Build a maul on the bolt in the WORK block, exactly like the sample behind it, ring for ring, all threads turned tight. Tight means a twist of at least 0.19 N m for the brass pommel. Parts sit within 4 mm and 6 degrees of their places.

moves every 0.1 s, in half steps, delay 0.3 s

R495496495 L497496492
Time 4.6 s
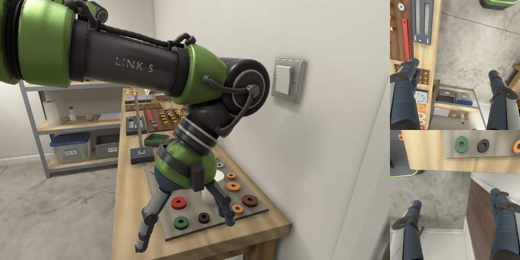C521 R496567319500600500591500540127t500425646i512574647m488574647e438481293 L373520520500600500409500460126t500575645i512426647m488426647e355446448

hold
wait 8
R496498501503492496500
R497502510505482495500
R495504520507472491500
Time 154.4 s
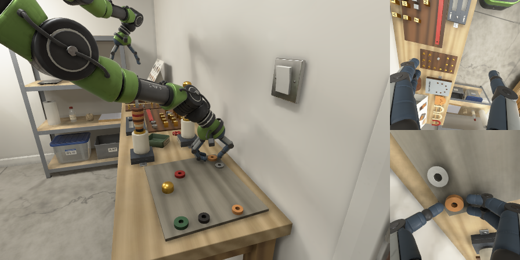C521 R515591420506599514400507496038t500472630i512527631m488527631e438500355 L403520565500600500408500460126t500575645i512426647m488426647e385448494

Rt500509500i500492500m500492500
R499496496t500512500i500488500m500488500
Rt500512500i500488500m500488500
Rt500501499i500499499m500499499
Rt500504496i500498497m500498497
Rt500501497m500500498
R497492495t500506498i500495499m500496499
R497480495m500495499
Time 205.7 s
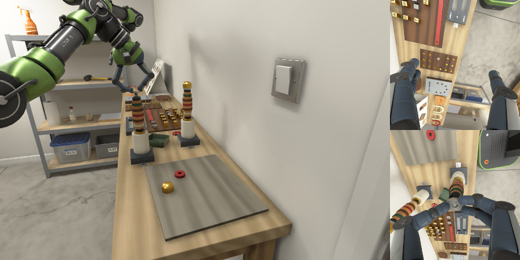C521 R451533426506600508405509469016t500483630i512513629m488518633e405519344 L403520565500600500408500460126t500575645i512426647m488426647e385448494

R499512496
hold
Rt500511494m500491496
Rt500509495i500498500m500491496
Rt500506497i500502502m500491496
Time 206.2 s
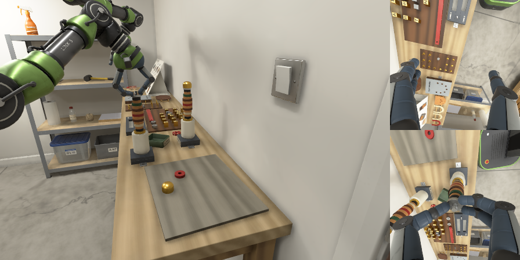C521 R451537426506600508405509468015t500483630i512511628m488518633e404520342 L403520565500600500408500460126t500575645i512426647m488426647e385448494

Rt500503499
Rt500504499i500500501m500491496
Rt500505498i500498500
Rt500506497i500497499m500491496
Rt500505497i500498499m500493497
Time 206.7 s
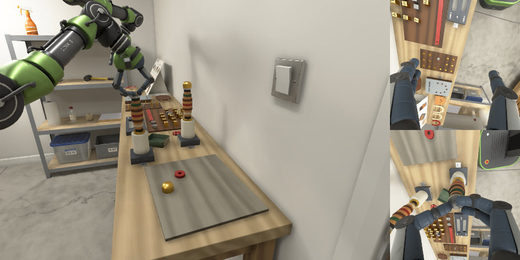C521 R451537426506600508405508468011t500486629i512509628m488517632e404520342 L403520565500600500408500460126t500575645i512426647m488426647e385448494

Rt500502499i500499500m500497499
Rt500499500i500501500m500501500
Rt500498500i500503500m500502500
Rt500496500i500504500m500504500
Rt500495500i500505500m500505500
Rt500491499i500510501m500507499
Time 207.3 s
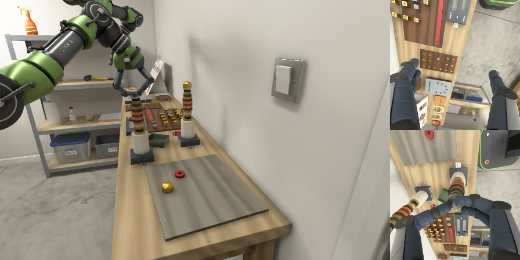C521 R451537426506600508405509468012t500485630i512510628m488517632e404520342 L403520565500600500408500460126t500575645i512426647m488426647e385448494

Rt500494500i500510502m500504499
Rm500502499
Rm500500499
Ri500502501
hold
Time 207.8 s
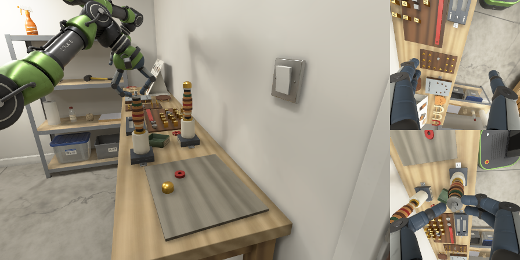C521 R451537426506600508405509469029t500476629i512521630m488524631e404520342 L403520565500600500408500460126t500575645i512426647m488426647e385448494

hold
R498494498
R498488498i500501500
R498482498
R499478496
hold
R501490496
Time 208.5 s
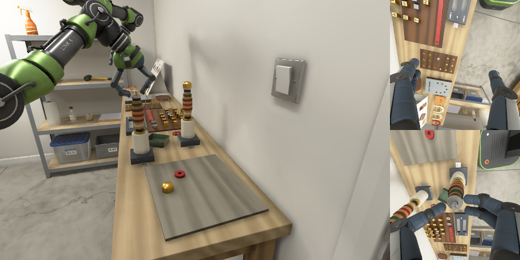C521 R451535426506599508405509469030t500476630i512523630m488523631e405520343 L403520565500600500408500460126t500575645i512426647m488426647e385448494

hold
hold
R498498498
hold
Rt500498502i500501502m500501502
Rt500488510i500511510m500511510
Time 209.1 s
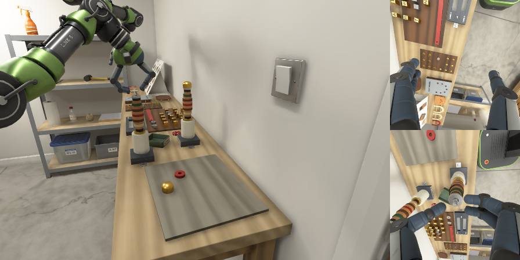C521 R451533426506600508405509468031t500476630i512523631m488523631e405519344 L403520565500600500408500460126t500575645i512426647m488426647e385448494

Rt500470517i500529517m500529517
Rt500458514i500543514m500543514
Rt500464508i500539507m500539507
Rt500478501m500524500
Rt500488498i500511498m500511498
Ri500504499
hold
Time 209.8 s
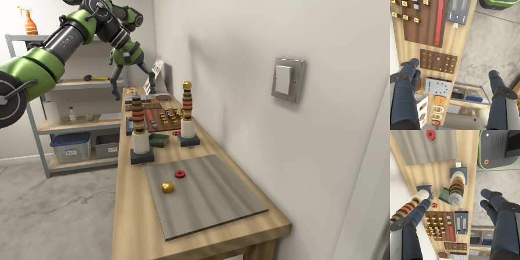C521 R451533426506600508405509468123t500431647i512570647m488571648e405519344 L403520565500600500408500460126t500575645i512426647m488426647e385448494

R499494494t500507500i500493500m500493500
R502484488t500512500i500488500m500488500
R508480469t500512500i500488500m500488500
R520484438t500511500i500489500m500489500
R532504413t500511500i500489500m500489500
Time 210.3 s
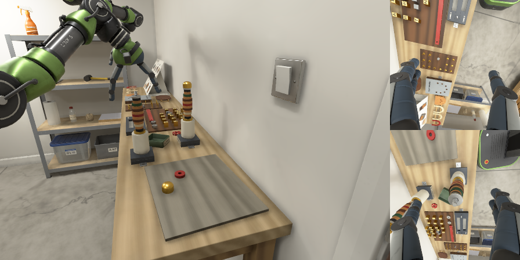C521 R452532426506600508405509468119t500432646i512567647m488567647e405519344 L403520565500600500408500460126t500575645i512426647m488426647e385448494

R544532401498500502500t500511500i500488500m500489500
R549560404t500511500i500489500m500489500
R553580410495500503500t500511500i500489500m500489500
R552592416495502503500t500511500i500488500m500489500
R551596420493502505500t500511500i500488500m500489500
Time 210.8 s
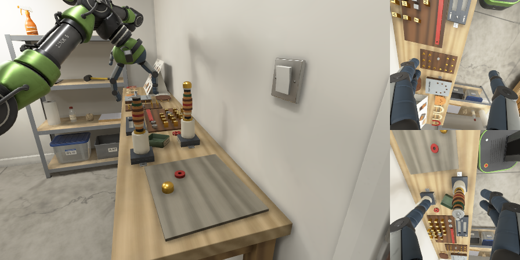C521 R458534412506600507405508468089t500447646i512552647m488552647e405523332 L403520565500600500408500460126t500575645i512426647m488426647e385448494

R551596422t500511500i500488500m500488500
R551596422495500503500t500512500i500488500m500488500
R551596420495500503500t500504499i500497499m500497499
R551594420495500503500t500502500i500498500m500498500
R548590428495500503500t500504499i500497499m500497499
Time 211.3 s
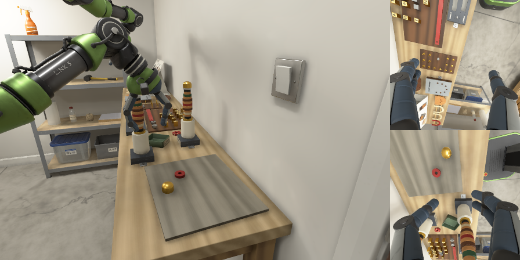C521 R469554394503600504405503469057t500463646i512536647m488536647e401526319 L403520565500600500408500460126t500575645i512426647m488426647e385448494

R539578439t500511498i500491499m500491499
R528562457t500501500i500499500m500499500
R514542474t500507499i500495500m500494500
R506526489t500497501i500502501m500501501
hold
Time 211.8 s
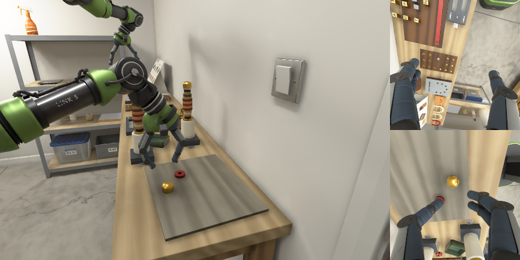C521 R480574379499600500405499469039t500473644i512528646m488529646e400527314 L403520565500600500408500460126t500575645i512426647m488426647e385448494

Rt500496501
Rm500501500
hold
R498498498
R498500498
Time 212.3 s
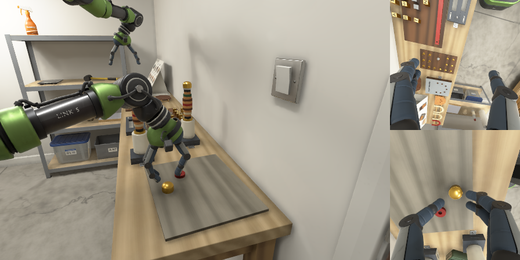C521 R481578377500600500405500469042t500470646i512529647m488529647e399527314 L403520565500600500408500460126t500575645i512426647m488426647e385448494

R498508498
R499520496
R499536496
R499546496
R499542496
R499530496
R498516498
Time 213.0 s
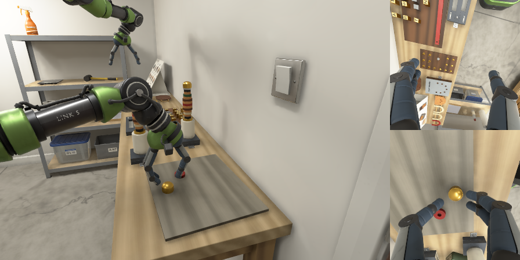C521 R481582377500600500405500469042t500470646i512529647m488529647e399527313 L403520565500600500408500460126t500575645i512426647m488426647e385448494

hold
hold
hold
Rt500504500i500496500m500496500
Rt500512500i500488500m500488500
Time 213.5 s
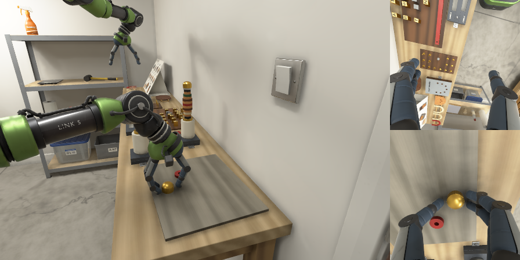C521 R481588377500600500405500469042t500470646i512529647m488529647e399527313 L403520565500600500408500460126t500575645i512426647m488426647e385448494

Rt500512500i500488500m500488500
Rt500503499i500497499m500497499
Rt500506497i500495498m500496498
Rt500511495i500491496m500494497
R501498496t500512496i500490497m500492498
R500486498t500507498i500492498m500495499
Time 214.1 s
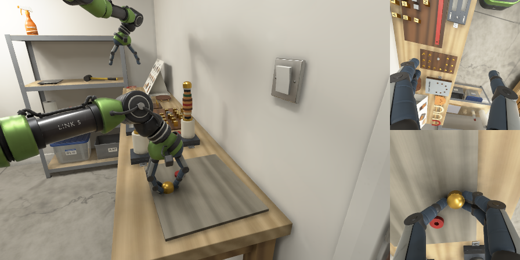C521 R481588377500600500405500469026t500478645i512522647m488520646e399527313 L403520565500600500408500460126t500575645i512426647m488426647e385448494

R498470500
R492442511500496500500
R485418524500490500500
R474400541500484500500t500508498i500491497
R464392556500478500500t500509497i500490497m500494498
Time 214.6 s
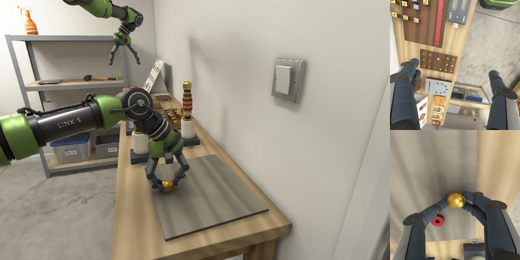C521 R480582378500600500405500468025t500479644i512522647m488519646e399527313 L403520565500600500408500460126t500575645i512426647m488426647e385448494

R459388565500476500500t500511497i500489497m500493498
R459388567500474500500
R459388567500474500500m500492498
R459388567500474500500i500488497
R459388567500474502500
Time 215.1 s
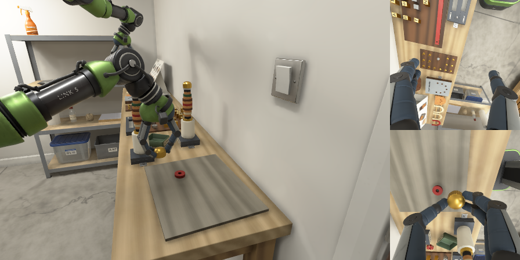C521 R473558391500600500412500452024t500480645i512522647m488519646e402527318 L403520565500600500408500460126t500575645i512426647m488426647e385448494

R459390567500474502500
R456392571500474502500
R454398574500474500500
R448416584502478500500
R443438591502482500500
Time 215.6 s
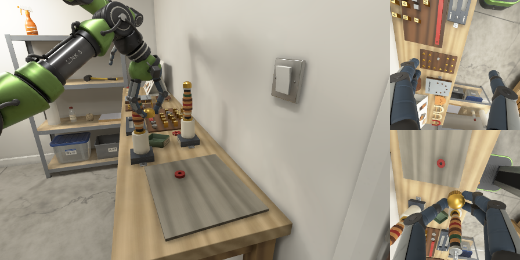C521 R464535407500600500423500436024t500479645i512521647m488519646e408523331 L403520565500600500408500460126t500575645i512426647m488426647e385448494

R446464588
R452484574
R468498546
R483506522
R495506503
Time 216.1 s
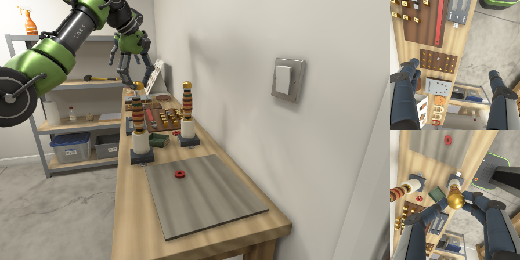C521 R453525425500600500430500429024t500479645i512521647m488519646e410517346 L403520565500600500408500460126t500575645i512426647m488426647e385448494

hold
hold
hold
hold
hold
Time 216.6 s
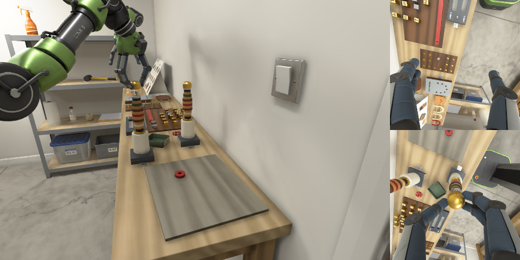C521 R452526427500600500430500429024t500479645i512521647m488519646e410517347 L403520565500600500408500460126t500575645i512426647m488426647e385448494

R500498500 B499499500
R502498502i500488496m500493498 B497498500
R505498507 B496496500
R505496511 B495495500
R508496515 B493494500
R510498517 B492494500
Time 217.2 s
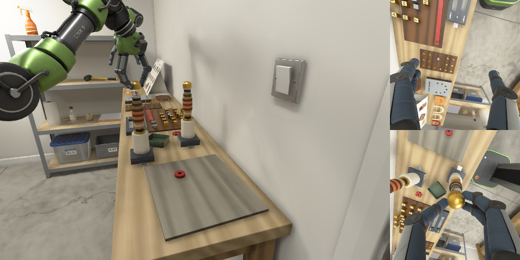C521 R452526427500600500430500429024t500479645i512521647m488519646e409517346 L402520564500600500408500460126t500575645i512426647m488426647e384448492

R511498522 B491493500
R513498526 B490492500
R514498528 B489491500
R514498528 B489490500
R516496530 B489490500
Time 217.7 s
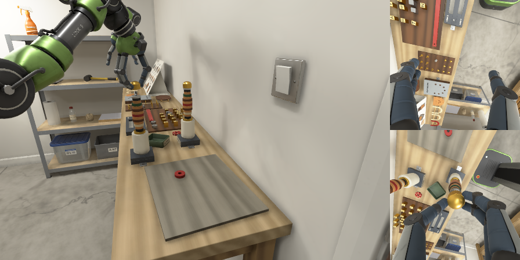C521 R452526427500600500430500429024t500479645i512521647m488519646e408514345 L400520559500600500408500460126t500575645i512426647m488426647e382448487

R518496531 B488490500
R518496533 B488490500
R516498534 B488490500
R516498532 B488490500
R516498532 B488490500
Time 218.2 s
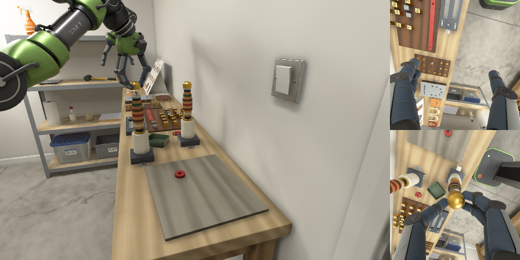C521 R452526426500600500430500429024t500479645i512521647m488519646e407510343 L396520551500600500408500460126t500575645i512426647m488426647e378448479

R516496528 B489490500
R515498526 B490491500
R515498526 B491492500
R511498524 B491493500
R509496521 B492494500
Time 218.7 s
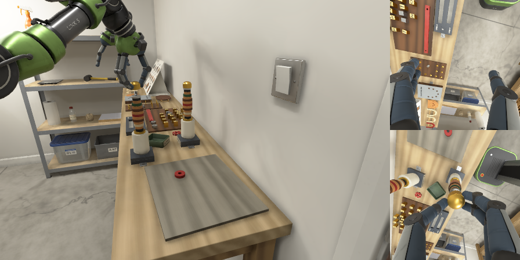C521 R452526426500600500430500429024t500479645i512521647m488519646e406505341 L392520543500600500408500460126t500575645i512426647m488426647e374448472

R508496517t500510497i500487495 B494495500
R506496513 B495496500
R507498509 B496497500
R503500505 B498498500
hold
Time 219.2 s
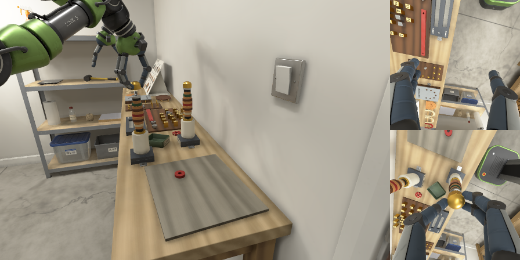C521 R452526427500600500430500429024t500479645i512521647m488519646e406502340 L390520539500600500408500460126t500575645i512426647m488426647e372448468

hold
hold
hold
hold
hold
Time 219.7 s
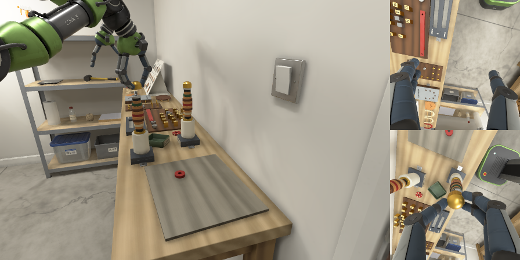C521 R453527427500600500430500429024t500479645i512521646m488518646e406501340 L390520538500600500408500460126t500575645i512426647m488426647e372448467

R499496496
hold
hold
R499500496
R497504495
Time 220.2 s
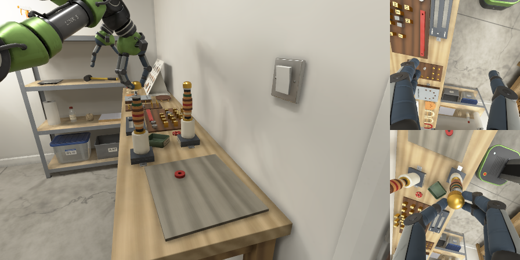C521 R452526427500600500430500429024t500479645i512521646m488518646e406501340 L390520538500600500408500460126t500575645i512426647m488426647e372448467

R495506495
R495508495
R497510495
R497510495
R498510498
R498510498
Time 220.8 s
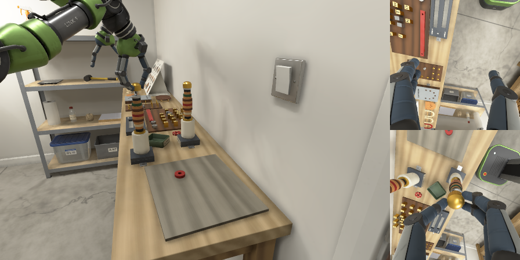C521 R452528427500600500430500429024t500479645i512521646m488518646e405502339 L390520539500600500408500460126t500575645i512426647m488426647e372448467

R499510496
R499510496
R499506496
R499498496
hold
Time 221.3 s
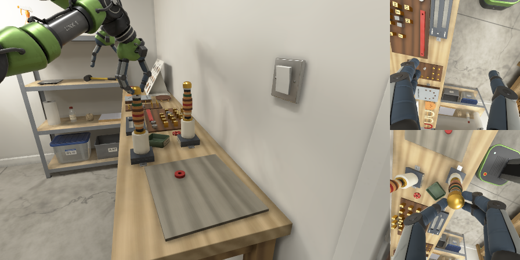C521 R452531427500600500430500429024t500479645i512520646m488518646e405502339 L390520539500600500408500460126t500575645i512426647m488426647e372448467

hold
hold
hold
hold
R501498496500510500500
R501500494500524500500t500517494i500484494m500490497
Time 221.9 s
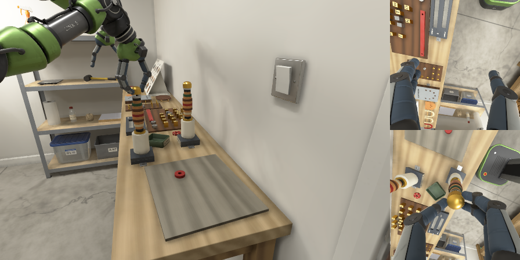C521 R452531427500600500430500429024t500479645i512520646m488518646e405502339 L390520539500600500408500460126t500575645i512426647m488426647e372448467

R501500494500558500500t500519492i500482493m500488496
R499500496500592500500t500520492i500481493m500487496
R499500496500616500500
R500500498500624498500i500480492m500486495
R501500496500626498500
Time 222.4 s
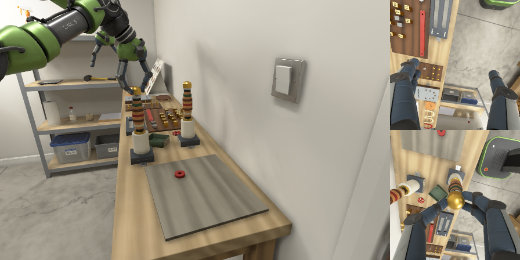C521 R452531427499600500412499452023t500480645i512520646m488518646e404501341 L390520538500600500408500460126t500575645i512426647m488426647e372448467

R499500496500626498500
R499500496500628500500
R499498494498620500500
R501498494498586500500
hold
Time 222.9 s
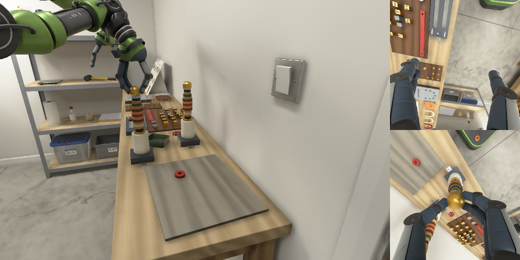C521 R452531427500600501410499543023t500480645i512520646m488518646e406487353 L390520539500600500408500460126t500575645i512426647m488426647e372448467

R499498494
hold
hold
hold
R499500496500492500500t500510497i500490497m500493498
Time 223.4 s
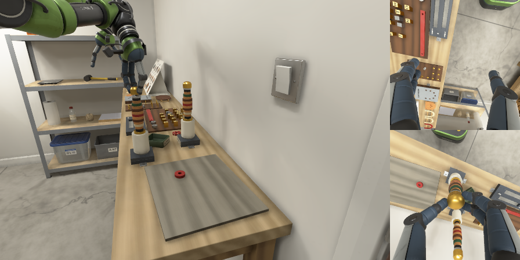C521 R452531426500600500432500573023t500480645i512520646m488518646e408478358 L390520539500600500408500460126t500575645i512426647m488426647e372448467

R499502496500478500500t500499500i500499500m500499500
R498504498500440500500t500498500i500501500m500502500
R496504497500402500500t500498500i500503500m500503500
R499502496500374498500t500498500i500503500m500504500
R499498494500364498500
R499496494502362498500
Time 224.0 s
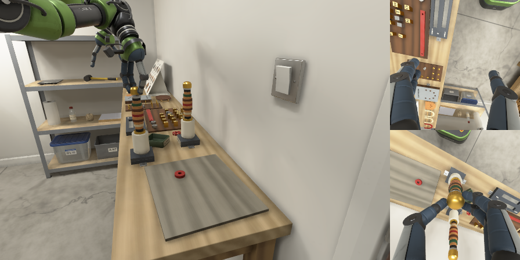C521 R452531427499600500418499557027t500477645i512522646m488519646e406485354 L390520539500600500408500460126t500575645i512426647m488426647e372448467

R499496496502362498500t500499500m500503500
R500498498502362498500t500499500
R500498498502370498500i500501500
R500498498502408498500t500499500
R500496498502452498500
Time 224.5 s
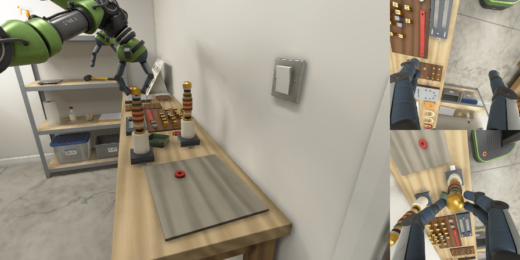C521 R452532427499600500413499451032t500475645i512524646m488524646e404501341 L390520538500600500408500460126t500575645i512426647m488426647e372448467

Rt500499500
Rm500501500
hold
hold
R499500496500504500500t500504500i500496500m500496500
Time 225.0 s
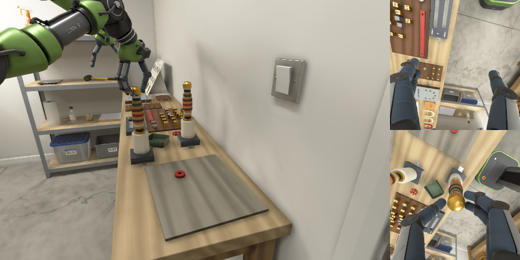C521 R452531427500600500439500421034t500474645i512525646m488525646e406503338 L390520538500600500408500460126t500575645i512426647m488426647e372448467

R499500496500506500500
R499500496500512500500t500504500i500496500
R499498496500522500500t500504500i500496500m500496500
R499498496500558500500t500504499i500496499m500497499
R499498496500596500500t500516494i500488496m500488496
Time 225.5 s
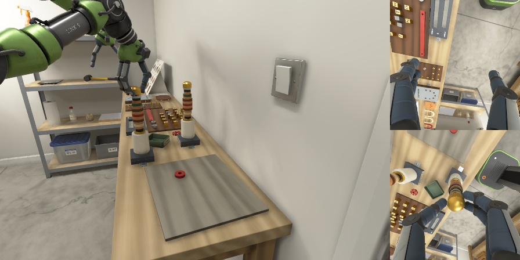C521 R452532427500600500435500424028t500477645i512522646m488522646e406503338 L390520538500600500408500460126t500575645i512426647m488426647e372448467

R499498496500622500500t500526487i500480492m500480492
R498498498500634498500t500528486i500478491m500478491
R500496498500638498500t500528486i500477491m500477491
R500496498500638498500t500526487m500476491
R501496496500638498500
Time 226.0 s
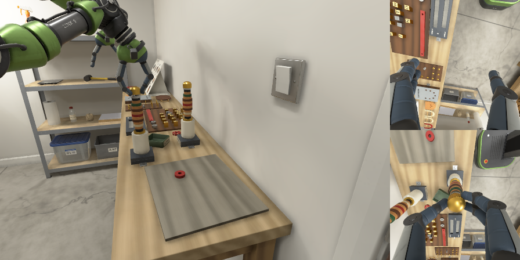C521 R452532426499600500402499479023t500481644i512520646m488521646e404498344 L390520538500600500408500460126t500575645i512426647m488426647e372448467

R501496494498630498500
R501496494498592498500
hold
R499496494
hold
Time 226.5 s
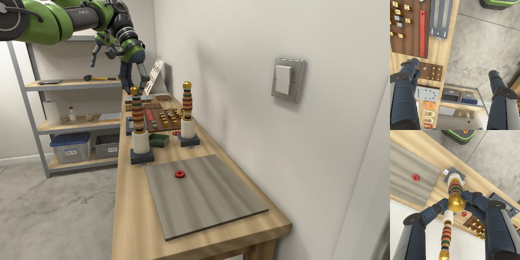C521 R452532427500600500429500571023t500481644i512520646m488520646e408480357 L390520539500600500408500460126t500575645i512426647m488426647e372448467

hold
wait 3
R499494494
hold
hold
hold
